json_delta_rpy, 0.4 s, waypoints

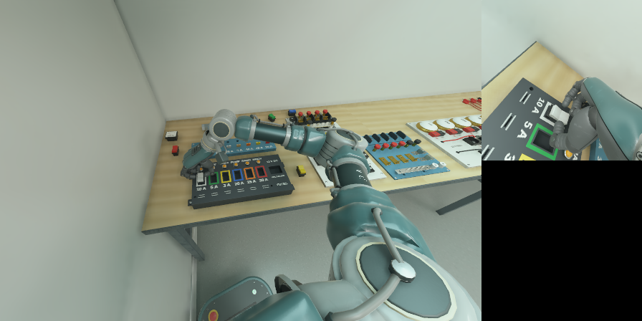R 483 -40 49, -3 0 -100, 24 97 -1, 16, tips 17 25 107, 17 68 108, 6 43 74, -10 41 64, -22 40 58. Base. Camera 124 -35 516, 60 -27 -75, -41 -91 0

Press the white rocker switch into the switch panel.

{"arm": {"position": {"x": 0.0, "y": 0.1, "z": 1.5}, "grip": 0.08, "thumb": {"thumb_x": 1.1, "thumb_y": 6.1, "thumb_z": 0.0}, "index": {"index_x": 1.0, "index_y": -5.0, "index_z": 0.0}, "middle": {"middle_x": 0.0, "middle_y": -0.1, "middle_z": 0.8}, "ring": {"ring_x": 0.0, "ring_y": 0.0, "ring_z": 2.0}, "little": {"little_x": 0.4, "little_y": -0.5, "little_z": 1.7}}, "base": {"forward": 0.0, "left": -0.1, "turn_left": 0.0}}
